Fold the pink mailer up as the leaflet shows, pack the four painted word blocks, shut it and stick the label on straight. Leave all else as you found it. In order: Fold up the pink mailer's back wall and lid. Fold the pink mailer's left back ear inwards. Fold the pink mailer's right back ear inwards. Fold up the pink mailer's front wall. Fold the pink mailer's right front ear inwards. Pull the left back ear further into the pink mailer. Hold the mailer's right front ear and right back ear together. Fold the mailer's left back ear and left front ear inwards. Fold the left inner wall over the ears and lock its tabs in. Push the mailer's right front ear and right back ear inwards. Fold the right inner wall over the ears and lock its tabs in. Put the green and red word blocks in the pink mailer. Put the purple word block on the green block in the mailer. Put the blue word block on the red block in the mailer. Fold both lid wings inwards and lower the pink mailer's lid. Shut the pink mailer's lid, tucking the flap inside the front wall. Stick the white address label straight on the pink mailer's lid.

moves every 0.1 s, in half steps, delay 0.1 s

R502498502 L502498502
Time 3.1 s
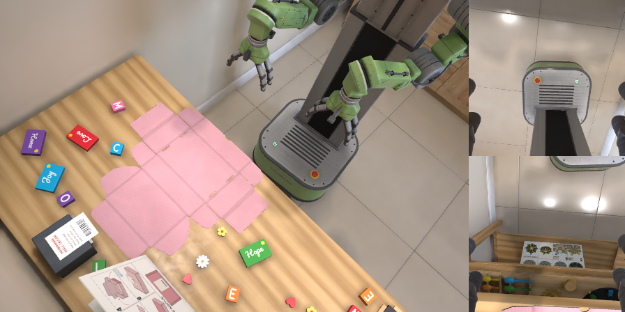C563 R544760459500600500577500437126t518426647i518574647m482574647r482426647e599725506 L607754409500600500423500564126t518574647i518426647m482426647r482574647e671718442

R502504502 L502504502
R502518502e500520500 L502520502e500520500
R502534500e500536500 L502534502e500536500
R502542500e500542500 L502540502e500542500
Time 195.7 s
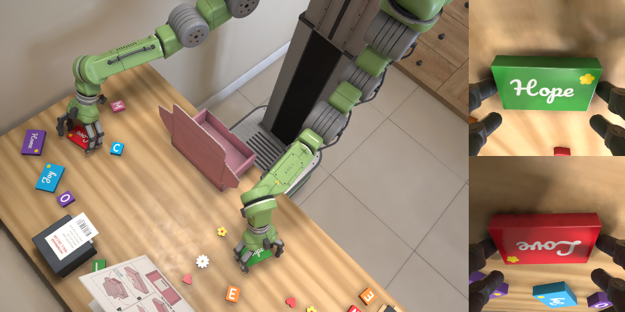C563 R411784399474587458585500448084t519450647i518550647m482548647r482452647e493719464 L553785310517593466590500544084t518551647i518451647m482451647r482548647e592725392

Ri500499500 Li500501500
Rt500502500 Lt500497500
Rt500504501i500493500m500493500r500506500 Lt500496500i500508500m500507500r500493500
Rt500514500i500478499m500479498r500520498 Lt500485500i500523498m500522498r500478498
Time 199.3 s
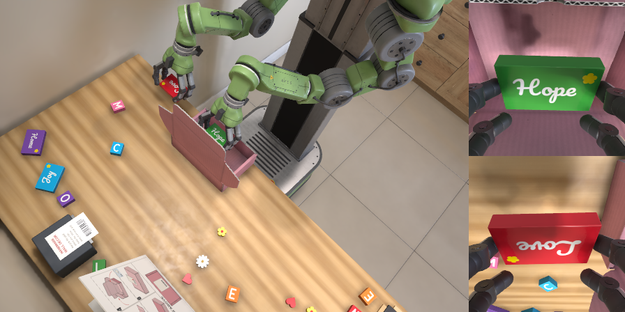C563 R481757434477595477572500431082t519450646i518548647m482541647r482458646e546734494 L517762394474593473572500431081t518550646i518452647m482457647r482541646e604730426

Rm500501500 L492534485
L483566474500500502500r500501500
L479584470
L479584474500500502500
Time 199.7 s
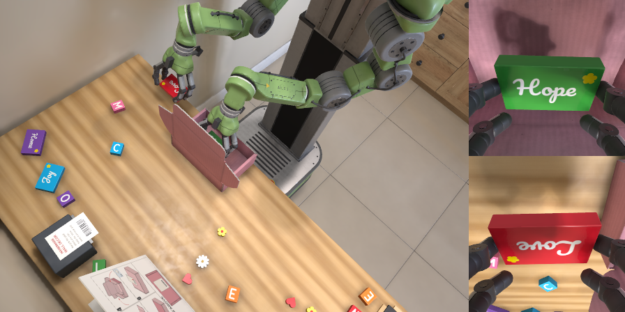C563 R481758434477595477572500431082t519450646i518548647m482541647r482458646e546734494 L513773390474593473572500431081t518550646i518452647m482457647r482542646e602734424

L484568480
L490548487t500498500i500503500
L495522494t500499500i500501500
L500506498t500501500i500499500
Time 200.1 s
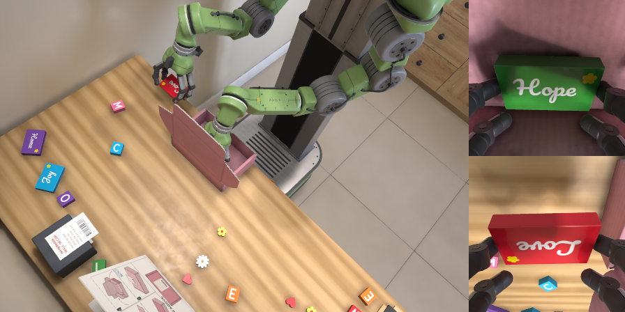C563 R481758434477595477572500431082t519450646i518548647m482542647r482458646e546734494 L511784387474593474572501431082t518550646i518452646m482457647r482542646e601737424

Lt500501500i500499500m500498500r500502500
Lt500502500i500498500m500497500r500503500
Lt500503500i500497500m500496500r500503500
Lt500505500i500494500m500492500r500507500
Li500491500m500490500r500511500
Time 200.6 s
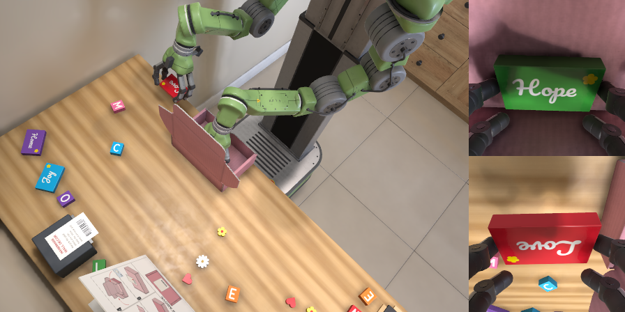C563 R481758434477595477572500431082t519450646i518548647m482542647r482458646e546734494 L510784386473593473572501431089t518554646i518449647m482453647r482546646e601737423

Lt500501500i500491500
hold
Li500501500
Li500504500
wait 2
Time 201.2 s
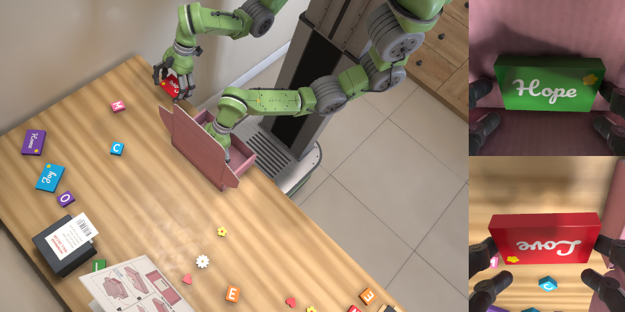C563 R481758434477595477572500431082t519450646i518548647m482542647r482458646e546734494 L510784386473593473572501431095t518555646i518444647m482445647r482555646e601737424

hold
L512462513t500506500i500495500m500494500r500506500
L523422526500500498500i500494500m500493500r500507500
L531402529t500505500
R510498497 L537408522t500494500i500503500m500503500r500496500
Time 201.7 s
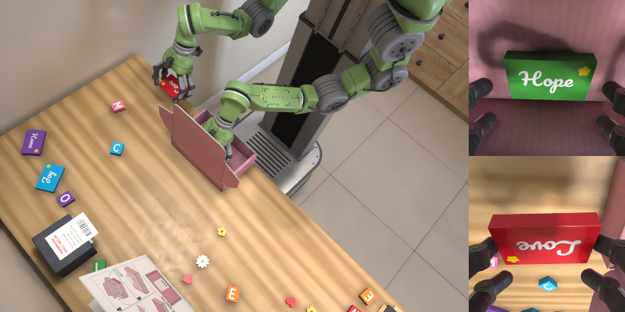C563 R481758434477595477572500431082t519450646i518548647m482542647r482458646e546734494 L514771390474593473572500431105t518561647i518439647m482439647r482561647e603734425

R539502473498500502500 L549430490t500487500i500510500m500510500r500489500
R570506446496500502500 L564454457502500498500t500486500i500512500m500511500r500488500
R589508434496500504500 L573474433504500496500t500492500i500512500m500511500r500488500
R591506431496500504500 L574484425i500512500m500511500r500488500
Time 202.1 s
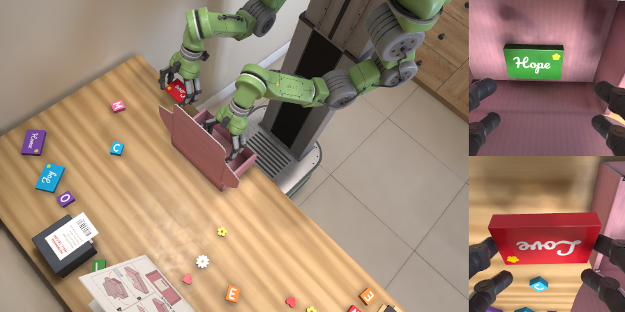C563 R490759427476594475572500431082t519450646i518548647m482542647r482457646e549735496 L524761386474593474572501430082t518547647i518450647m482449647r482550646e609731425

R591508431496500502500 L572488425502498496500t500498500i500512500m500511500r500488500
R589508432496500502500 L572490425502498496500t500496500i500512500m500511500r500488500
R589508434494500503500e501498492 L570488426t500493500i500512500m500512500r500488500e511504491
R587510436e501506478 L572488425502500498500t500492500i500512500m500512500r500488500e505504493
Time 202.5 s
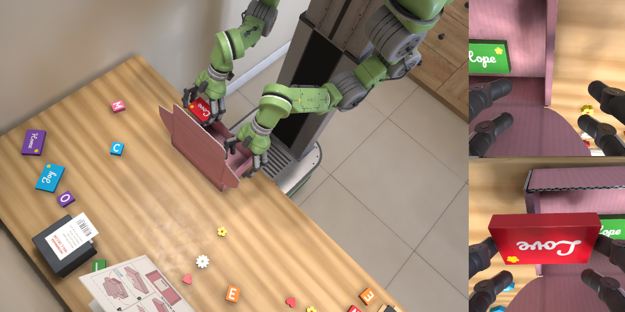C563 R509760412473592474572501430082t519450646i518548647m482542647r482457646e550734494 L539759370476594476572501431063t518543647i518464647m482462647r482536647e613731423

R576524439496498500500 L572488427502500496500t500489500i500512500m500512500r500488500
R556544447496498500500 L572488427t500488500i500505500m500506500r500495500
R524574463 L570488426502500496500t500488500i500505500m500506500r500495500
R498592478498500500500 L565490432t500498499i500505499m500505499r500495499
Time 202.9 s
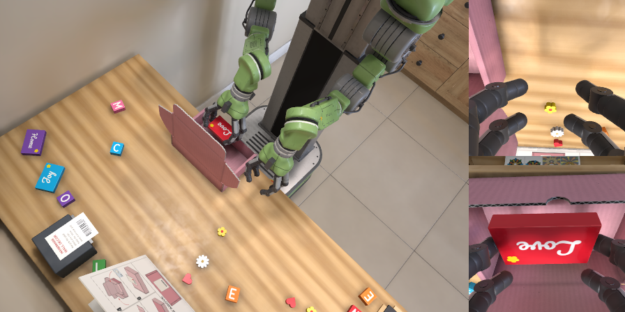C563 R523770399472592471572501430082t519450646i518548647m482542647r482457646e551738489 L556756352478595478572501430036t518528647i518475647m482475647r482524647e614730420

R487586489 L542492459t500491497i500518495m500518495r500483495
R489564495t500502500i500497500 L517496486t500495500i500501500m500502500r500499500
R492534499t500501500i500499500 Lt500493499i500507498m500507498r500493498
Rt500499500i500501500 Lt500500501i500492502m500493502r500508502
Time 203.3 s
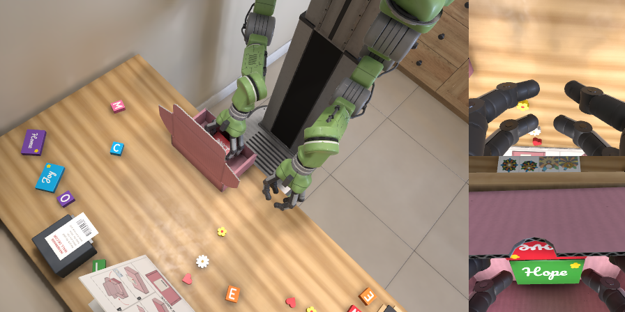C563 R521784397472591471572500430082t519450646i518549646m482542647r482457646e551741490 L561756346478595478572500430021t518521646i518484645m482483645r482516645e614729418

Ri500501500m500502500r500498500 Lt500501501
Rt500498500i500502500m500503500r500497500
R500500502t500497500i500503500m500503500r500496500
Rt500494500i500506500m500507500r500492500
